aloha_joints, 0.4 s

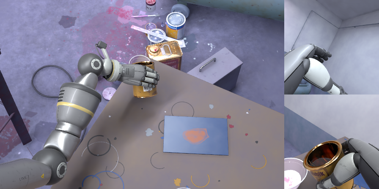R joints 44 11 -16 70 149 76 -92, 724 -310 107, 43 -14 -89, 30 -91 28, 68, tips 13 0 105, 17 82 106, 3 80 105, -11 78 102, -23 79 90. L joints 80 -3 -26 114 25 -79 92, 518 -112 657, 25 -95 -16, -92 -19 -35, 81, tips 13 10 103, 18 -89 104, 3 -89 105, -11 -90 102, -24 -88 86. Torso joints 272. Camera -14 -712 1323, 47 26 -84, 47 -88 -1
[1.401, -0.054, -0.457, 1.996, 0.438, -1.381, 1.603, 1.00, 0.013, 0.010, 0.103, 0.018, -0.089, 0.104, 0.003, -0.089, 0.105, -0.011, -0.090, 0.102, -0.024, -0.088, 0.086, 0.774, 0.199, -0.282, 1.230, 2.596, 1.330, -1.612, 0.85, 0.013, 0.000, 0.105, 0.017, 0.082, 0.106, 0.003, 0.080, 0.105, -0.011, 0.078, 0.102, -0.023, 0.079, 0.090, 0.272]

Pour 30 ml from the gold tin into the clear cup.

[1.400, -0.053, -0.456, 1.997, 0.438, -1.382, 1.603, 1.00, 0.013, 0.010, 0.103, 0.018, -0.089, 0.104, 0.003, -0.089, 0.105, -0.011, -0.090, 0.102, -0.024, -0.088, 0.086, 0.949, 0.128, -0.360, 0.971, 2.528, 1.409, -1.715, 0.66, 0.015, 0.044, 0.098, 0.017, 0.061, 0.108, 0.003, 0.065, 0.104, -0.010, 0.072, 0.102, -0.023, 0.079, 0.091, 0.272]
